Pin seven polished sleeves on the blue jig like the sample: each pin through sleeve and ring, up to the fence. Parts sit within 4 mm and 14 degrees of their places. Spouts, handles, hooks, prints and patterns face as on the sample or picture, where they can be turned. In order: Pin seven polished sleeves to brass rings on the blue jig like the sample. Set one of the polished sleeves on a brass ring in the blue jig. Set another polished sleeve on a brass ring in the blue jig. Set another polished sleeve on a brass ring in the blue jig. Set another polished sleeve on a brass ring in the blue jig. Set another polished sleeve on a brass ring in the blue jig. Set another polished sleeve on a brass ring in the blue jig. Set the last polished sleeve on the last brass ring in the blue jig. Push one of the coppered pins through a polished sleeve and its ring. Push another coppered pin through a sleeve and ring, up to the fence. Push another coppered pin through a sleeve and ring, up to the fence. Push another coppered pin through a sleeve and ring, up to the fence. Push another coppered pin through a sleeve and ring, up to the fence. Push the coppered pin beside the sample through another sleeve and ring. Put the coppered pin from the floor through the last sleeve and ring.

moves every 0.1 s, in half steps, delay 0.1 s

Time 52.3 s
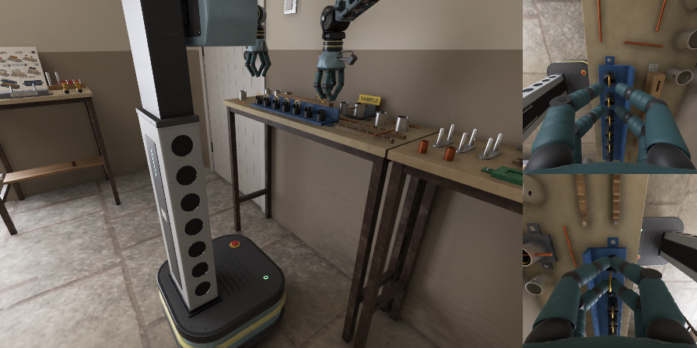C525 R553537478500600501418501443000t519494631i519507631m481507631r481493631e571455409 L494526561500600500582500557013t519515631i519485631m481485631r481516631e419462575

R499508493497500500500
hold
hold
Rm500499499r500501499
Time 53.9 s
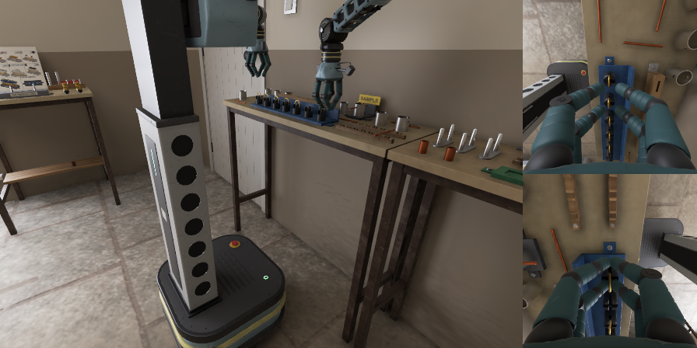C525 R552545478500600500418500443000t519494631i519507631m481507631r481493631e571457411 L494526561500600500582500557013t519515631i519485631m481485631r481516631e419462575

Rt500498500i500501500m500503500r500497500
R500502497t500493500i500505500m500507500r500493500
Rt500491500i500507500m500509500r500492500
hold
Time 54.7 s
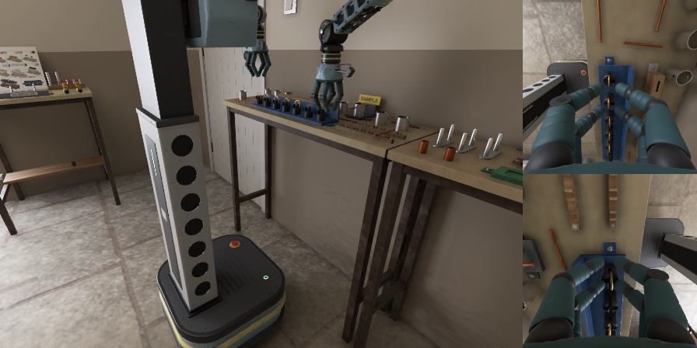C525 R552546478500600500418500443013t519485631i519515631m481516631r481484631e571458411 L494526561500600500582500557013t519515631i519485631m481485631r481516631e419462575

hold
Rr500501500
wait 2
R499494499
R499484499
R500464503
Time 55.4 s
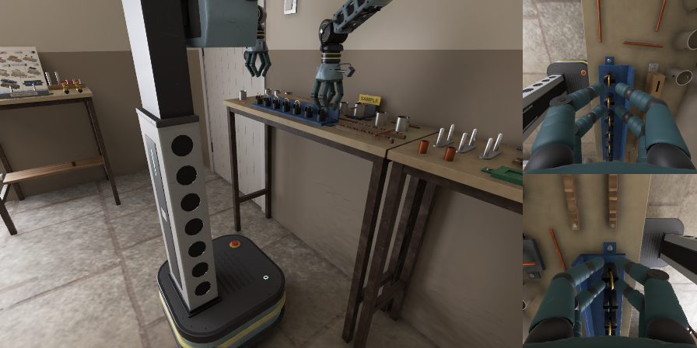C525 R552545478500600500418500443014t519485631i519515631m481515631r481485631e571458411 L494526561500600500582500557013t519515631i519485631m481485631r481516631e419462575

R501446513
R503436537
R505438565
R509456595
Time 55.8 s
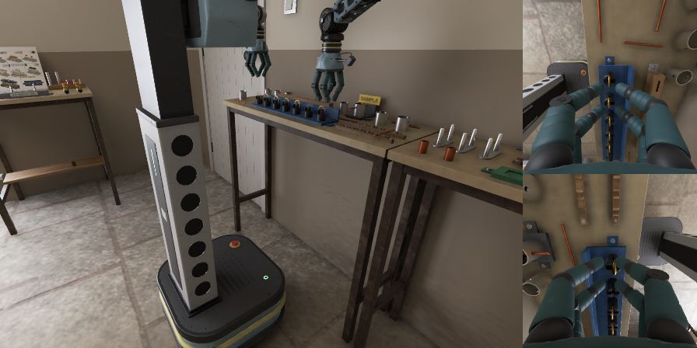C525 R552538480500600500418500443014t519485631i519515631m481515631r481485631e571455411 L494526561500600500582500557013t519515631i519485631m481485631r481516631e419462575

R510474616
R510488627
R510494633
R510498627503500500500
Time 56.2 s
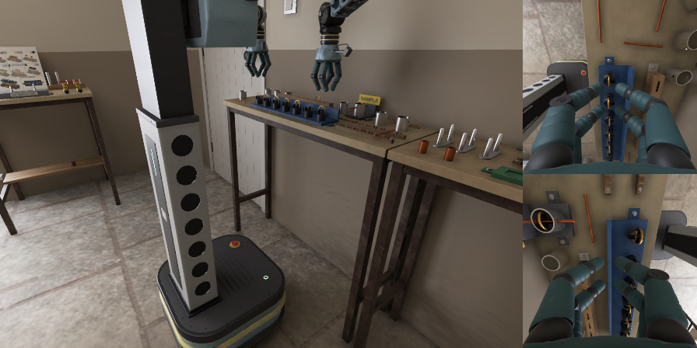C525 R555532500500600499418499443014t519485631i519515631m481515631r481485631e569454427 L494526562500600500582500557013t519515631i519485631m481485631r481516631e419462575

R510502619 L499498496
R508512593
R507524567
R503528537
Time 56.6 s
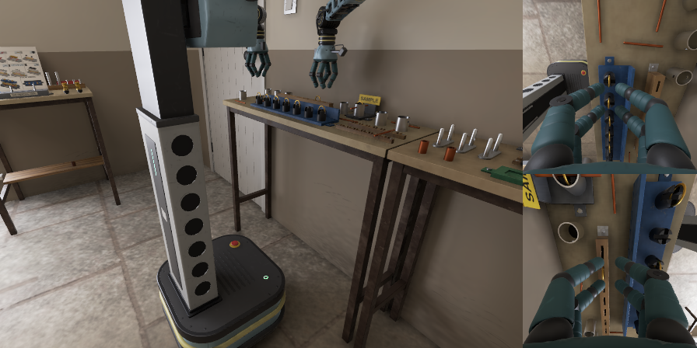C525 R556533518499600499418499442014t519485631i519515631m481515631r481485631e563458444 L494526561500600500582500557013t519515631i519485631m481485631r481516631e419462575

R501526516
hold
R501508499
hold
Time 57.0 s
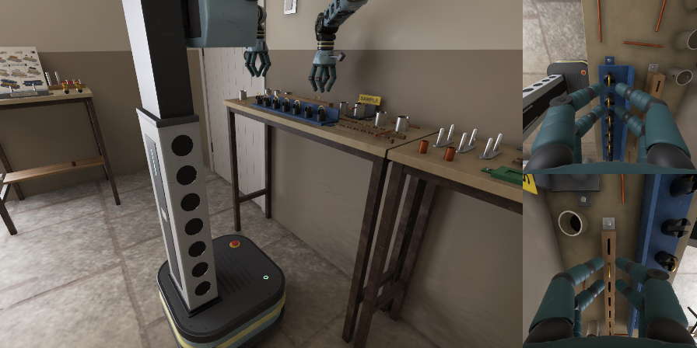C525 R556537523500600500418500443014t519485631i519515631m481515631r481485631e560461449 L494526561500600500582500557013t519515631i519485631m481485631r481516631e419462575

hold
hold
R500510497
R500520497500502500500
R501528499
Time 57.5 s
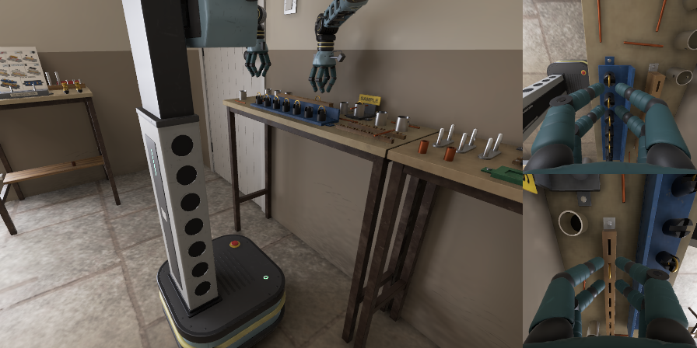C525 R557538523500600500418500443014t519485631i519515631m481515631r481485631e560462449 L494526561500600500582500557013t519515631i519485631m481485631r481516631e419462575

R500532500
R500530500
R499526499
R500518497
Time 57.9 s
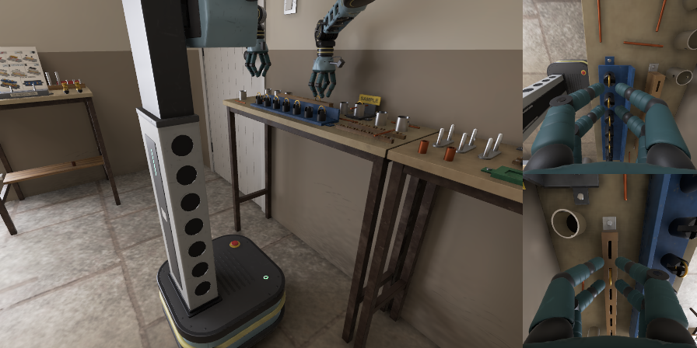C525 R557542523500600500418500443014t519485631i519515631m481515631r481485631e559465450 L494526561500600500582500557013t519515631i519485631m481485631r481516631e419462575

R499512496
R499506496
hold
hold
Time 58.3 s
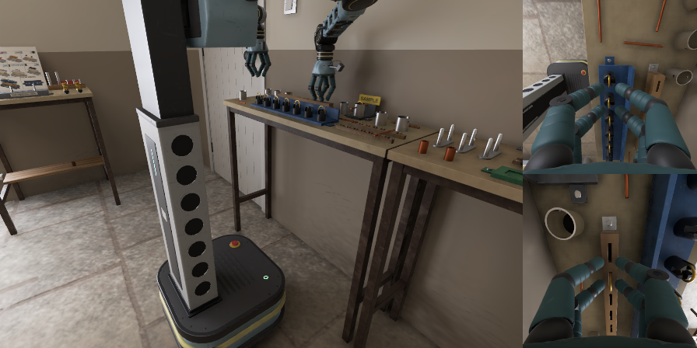C525 R557545523500600500418500443014t519485631i519515631m481515631r481485631e559466451 L494526561500600500582500557013t519515631i519485631m481485631r481516631e419462575

Rt500505500i500494500m500496500r500504500
hold
Rt500505500i500494500m500496500r500504500
Rt500506500i500494500m500496500r500504500
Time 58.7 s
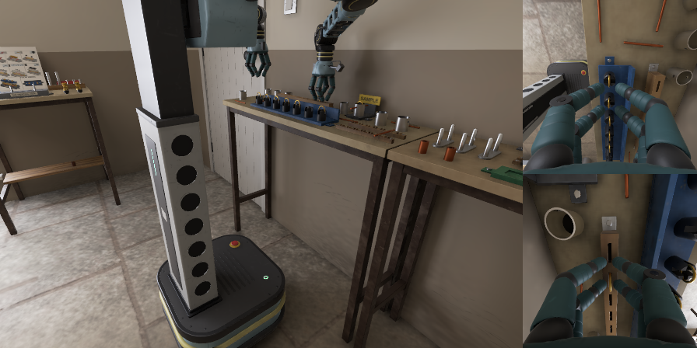C525 R557546523500600500418500443005t519489631i519510631m481512631r481488631e559466451 L494526561500600500582500557013t519515631i519485631m481485631r481516631e419462575

Rt500505500i500494500m500496500r500504500
Rt500505499m500496500r500504500
Rt500503499m500496500r500504500
Ri500497499m500499500r500501500
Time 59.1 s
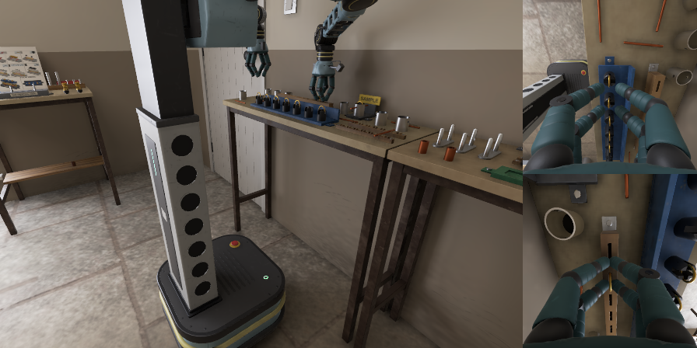C525 R557546523500600500418500443000t519493632i519507632m481508631r481492631e559466451 L494526561500600500582500557013t519515631i519485631m481485631r481516631e419462575

Ri500496498
Rm500500499r500500499
hold
hold
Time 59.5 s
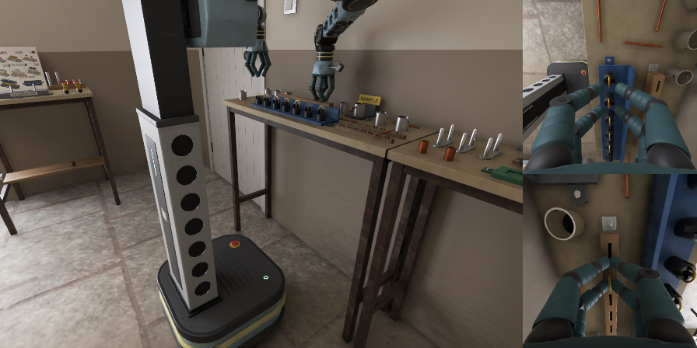C525 R557546523500600500418500443000t519493631i519506632m481507631r481493631e559466451 L494526561500600500582500557013t519515631i519485631m481485631r481516631e419462575

hold
R499490496
R497480491
R492460477e514468480
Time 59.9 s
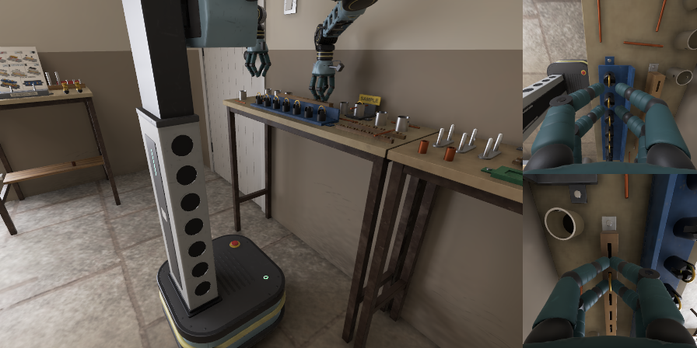C525 R557545523500600500418500443000t519493631i519506632m481507630r481493630e559466450 L494526561500600500582500557013t519515631i519485631m481485631r481516631e419462575

R483446457
R469450426
R458464398
R451480379
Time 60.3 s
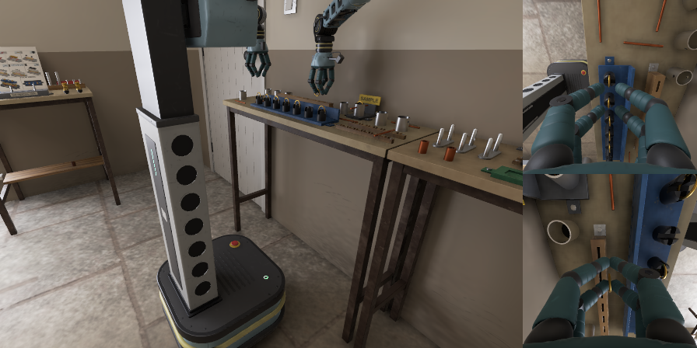C525 R553537516501600500418501443000t519493631i519506632m481507630r481493630e563460445 L494526561500600499582500557013t519515631i519485631m481485631r481516631e419462575

R449492374
R453502386
R460512405
R472518438
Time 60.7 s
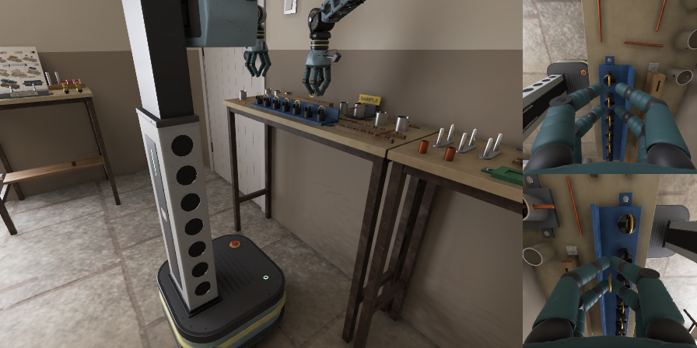C525 R547536498501600501418501443000t519493631i519506632m481507630r481493630e568455430 L494526561500600500582500557013t519515631i519485631m481485631r481516631e419462575

R483520463
R492516483
hold
R499502496
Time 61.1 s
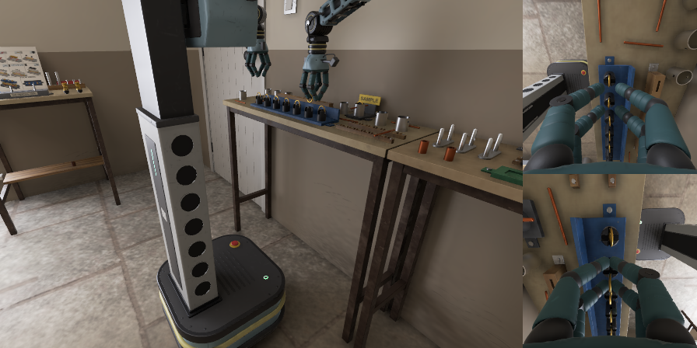C525 R543539491500600500418500443000t519493631i519506632m481507630r481493630e570455425 L494526561500600500582500557013t519515631i519485631m481485631r481516631e419462575

Rm500499500r500501500
hold
hold
R499508499
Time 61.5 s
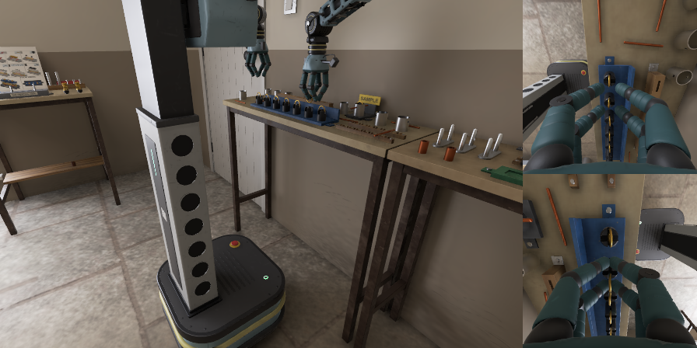C525 R543539490500600500418500443000t519493631i519506632m481507630r481493630e570455425 L494526561500600500582500557013t519515631i519485631m481485631r481516631e419462575

R499516499
R499522499
R499524499
R499524499t500502499
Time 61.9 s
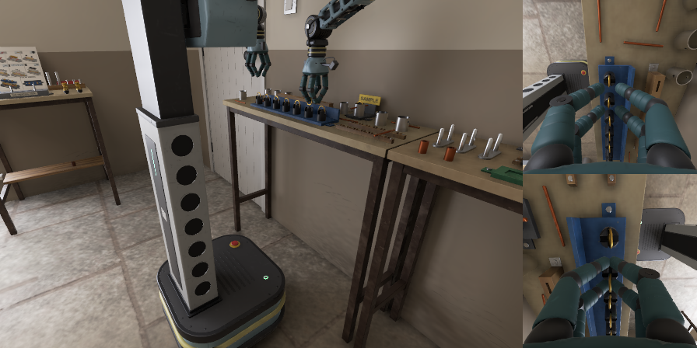C525 R543542491500600500418500443000t519493631i519506632m481507630r481493630e570456425 L494526561500600500582500557013t519515631i519485631m481485631r481516631e419462575

R500520497
R500514497
R500508497
Rt500499499i500500499m500502500r500498500
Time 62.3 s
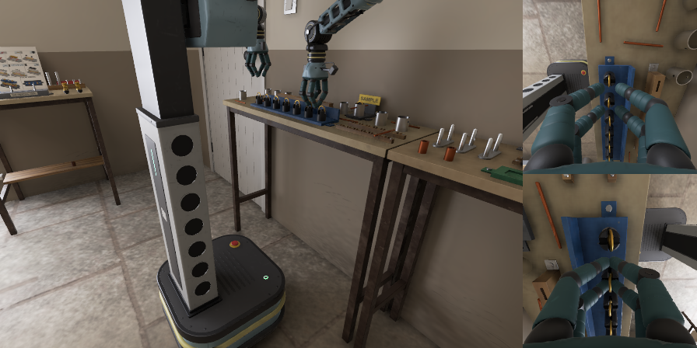C525 R543545491500600500418500443000t519493631i519506632m481507630r481493630e570458426 L494526561500600500582500557013t519515631i519485631m481485631r481516631e419462575

Rt500495500i500506500m500505501r500495501
Rt500492500i500509500m500507501r500492501
Rm500506500
Ri500505499m500504500
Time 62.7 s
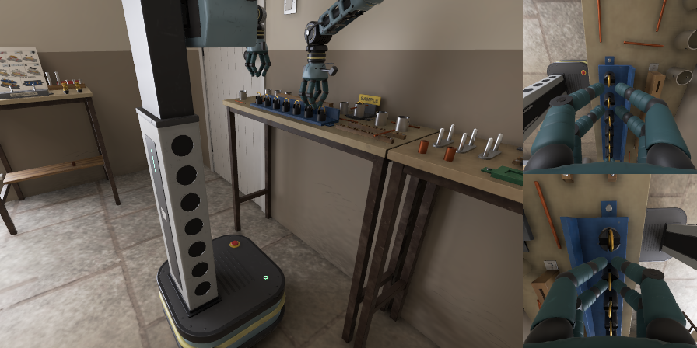C525 R543546491500600500418500443008t519487631i519512632m481512631r481488631e570459426 L494526561500600500582500557013t519515631i519485631m481485631r481516631e419462575

hold
hold
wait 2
R497492497
R500480497t500494500i500506501m500506500r500494500e500484497
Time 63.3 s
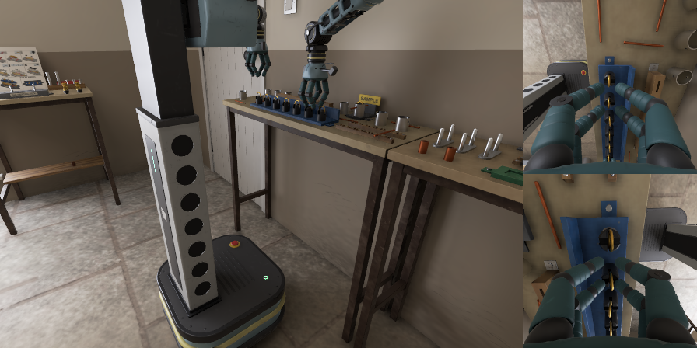C525 R543546491500600500418500443014t519485631i519515631m481515631r481485631e570459426 L494526561500600500582500557013t519515631i519485631m481485631r481516631e419462575

R506462494t500491500i500509501m500510500r500490500
R517450489500502500500i500509500
R541454476500504500500
R567468462500506500500
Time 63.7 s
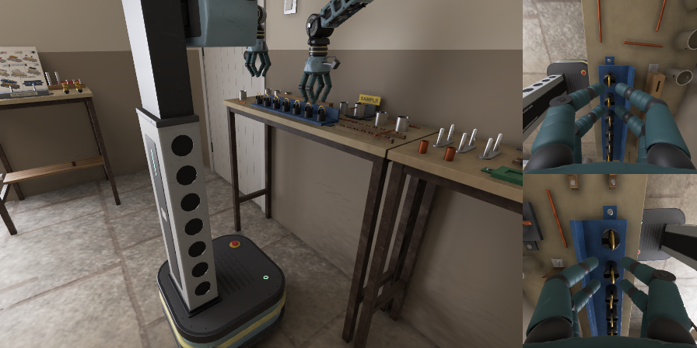C525 R545540490500600500417500444030t519477631i519523631m481523631r481477632e570455424 L494526561500600500582500557013t519515631i519485631m481485631r481516631e419462575

R592484448500506500500i500501500
R609494437500508500500
R619498433500508500500
R622500433499510499500
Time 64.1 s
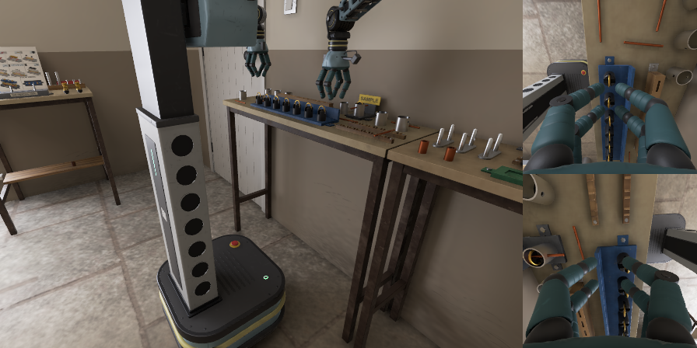C525 R560537482499600500415500447032t519476631i519525631m481524631r481475632e571454413 L494526561500600500582500557013t519515631i519485631m481485631r481516631e419462575

R622500433500510497500e493502433
R622500433500510497500e493504448
R622500433500510497500e493506456
R622498433499508499500e493504465
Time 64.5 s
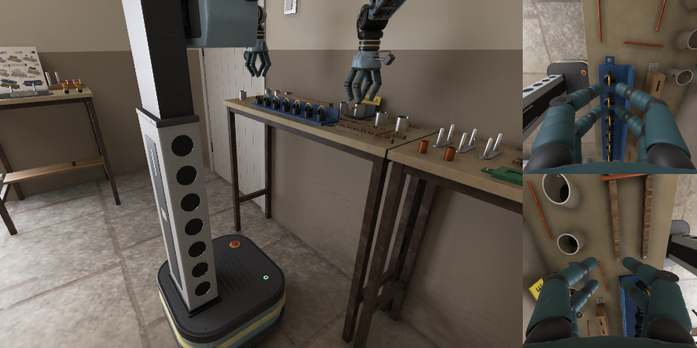C525 R580537471500600500412500452033t519476631i519525631m481524631r481475632e570455400 L494526561500600500582500557013t519515631i519485631m481485631r481516631e419462575

R618502434499508499500
R612506437499508499500
R592520448500508497500
R570534462500506497500
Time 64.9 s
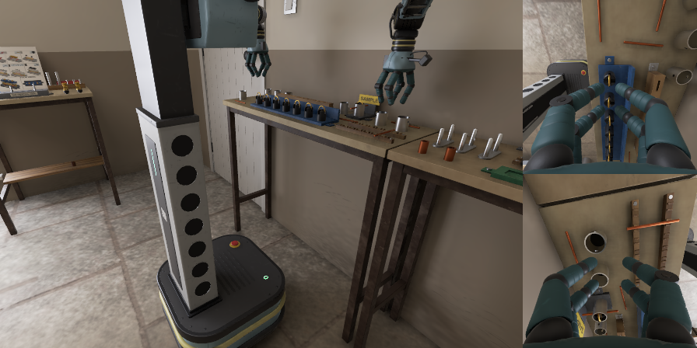C525 R600538460499600500410499456033t519476631i519525631m481524631r481475632e569456395 L494526561500600500582500557013t519515631i519485631m481485631r481516631e419462575

R540536478
R518530490
R504518496
hold
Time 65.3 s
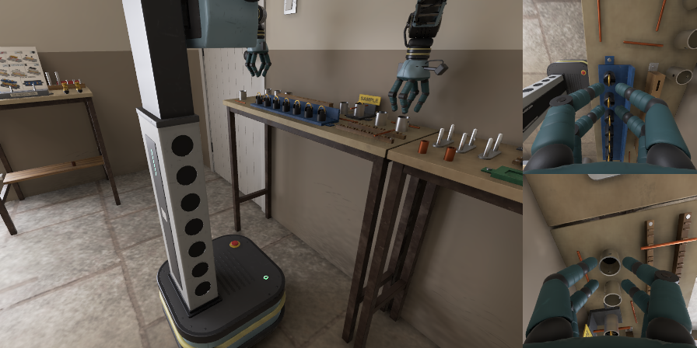C525 R607543456500600500409500458033t519476631i519525631m481524631r481475632e569459396 L494526561500600500582500557013t519515631i519485631m481485631r481516631e419462575

hold
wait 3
R497498500
R496498501
hold
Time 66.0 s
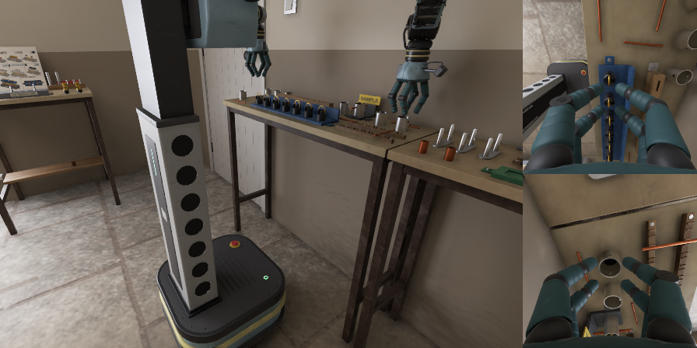C525 R607544457500600500409500458033t519476631i519525631m481524631r481475632e570460396 L494526561500600500582500557013t519515631i519485631m481485631r481516631e419462575

hold
hold
R497512500
R497524500
R497534500
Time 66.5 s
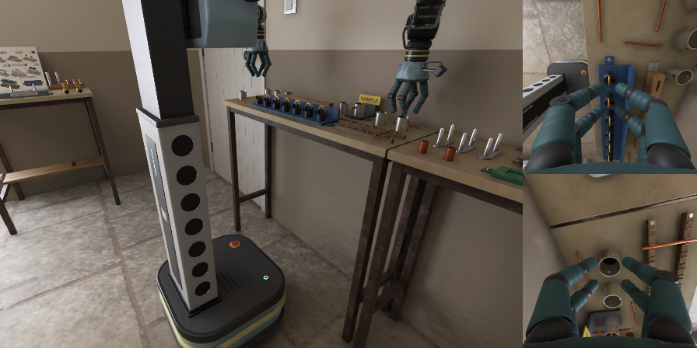C525 R607544457500600500409500458033t519476631i519525631m481524631r481475632e570460396 L494526561500600500582500557013t519515631i519485631m481485631r481516631e419462575

R499536499
R499536499
R499530499
R497522500
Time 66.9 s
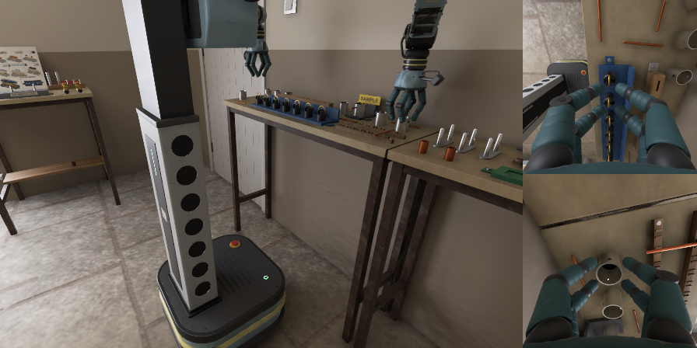C525 R607550457500600500409500458033t519476631i519525631m481524631r481475632e570462398 L494526561500600500582500557013t519515631i519485631m481485631r481516631e419462575

R499514499
hold
hold
hold
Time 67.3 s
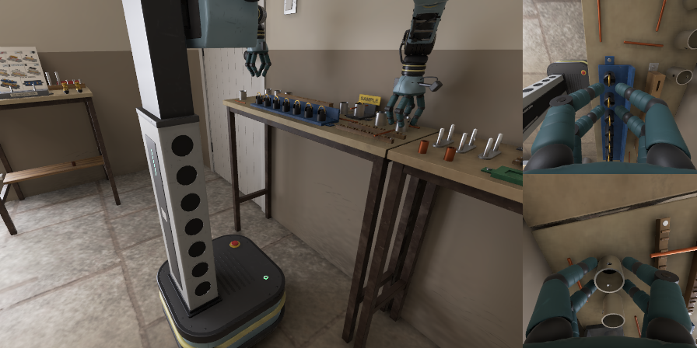C525 R607553457500600500409500458033t519476631i519525631m481524631r481475632e570464399 L494526561500600500582500557013t519515631i519485631m481485631r481516631e419462575

Rt500505500i500495500m500495500r500506500
hold
Rt500505500i500495500m500495500r500506500
Rt500505500i500495500m500495500r500506500
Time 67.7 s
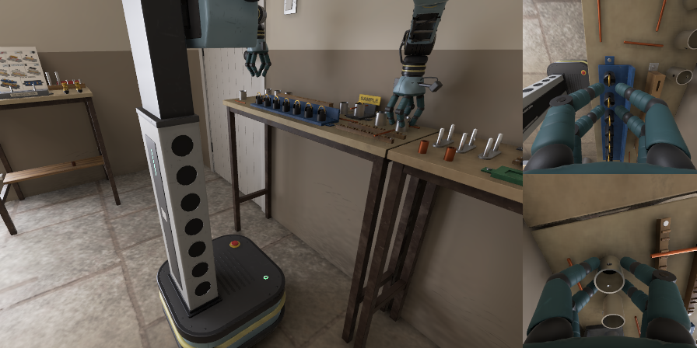C525 R607554457500600500409500458025t519480631i519521631m481521631r481480632e570464399 L494526561500600500582500557013t519515631i519485631m481485631r481516631e419462575

Rt500505500i500495500m500495500r500506500
Rt500501500i500498500m500495500r500506500
Rt500503499i500496499m500497499r500504499
Rt500506497i500490496m500491496r500509496
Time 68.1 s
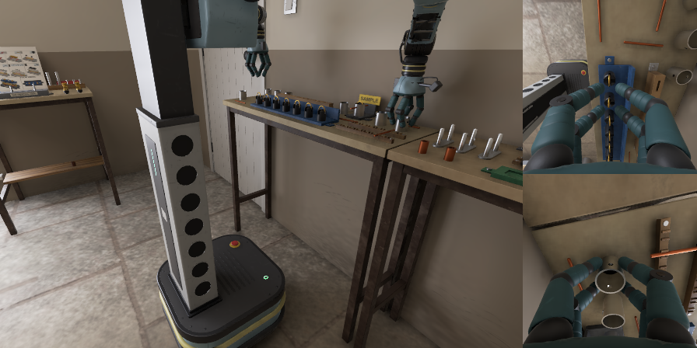C525 R607553457500600500409500458020t519482632i519519632m481518632r481484632e570464399 L494526561500600500582500557013t519515631i519485631m481485631r481516631e419462575

Rt500508497i500488496m500490496r500511495
hold
Rr500509496
hold
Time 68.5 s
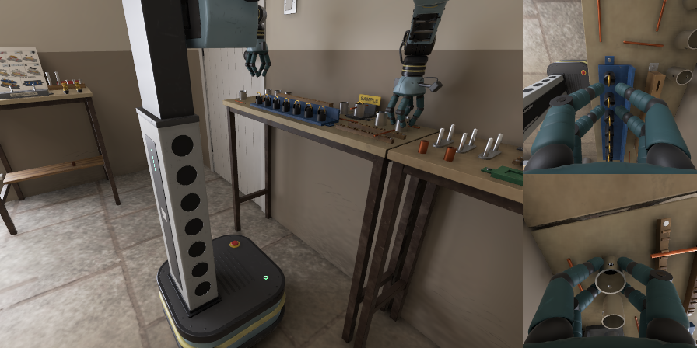C525 R607554457500600500409500458017t519484631i519518631m481516631r481485631e570464399 L494526561500600500582500557013t519515631i519485631m481485631r481516631e419462575

hold
R496494501500498500500
R489486503500492500500
R472466511500478500500
R450446518500460500500
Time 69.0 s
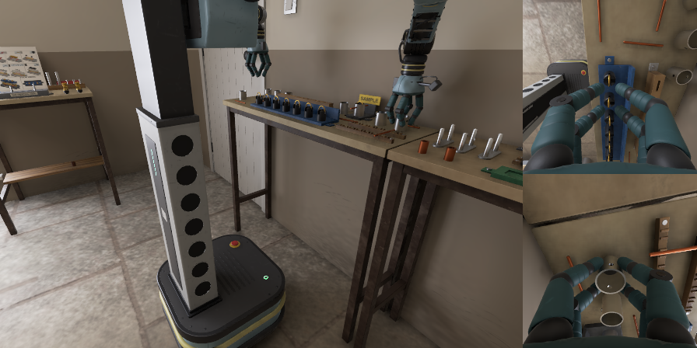C525 R606553457500600500411500455017t519484631i519518631m481516631r481485631e570463399 L494526561500600500582500557013t519515631i519485631m481485631r481516631e419462575

R428424529500438500500e496462484
R409414536500420500500i500488495m500490496r500510496e496460487
R399420540500410500500t500508498i500486495m500488496r500511496e496460493
R392434542500406500500t499509497i500485494m500487495r500513495
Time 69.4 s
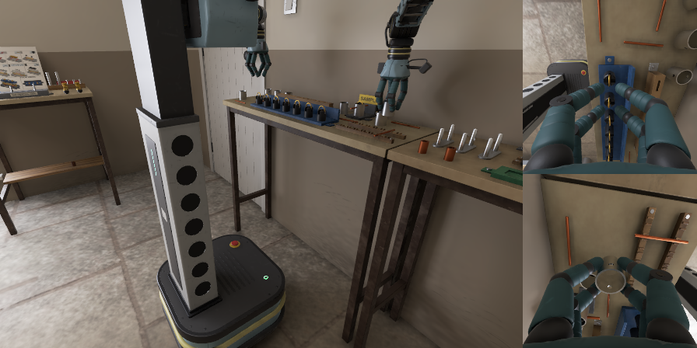C525 R594541462501600500432501427017t519484631i519517631m481516630r481485631e569458396 L494526561500600500582500557013t519515631i519485631m481485631r481516631e419462575

R392456542499404501500
R391476543499404501500
R391490543499404501500
R391496543500406503500
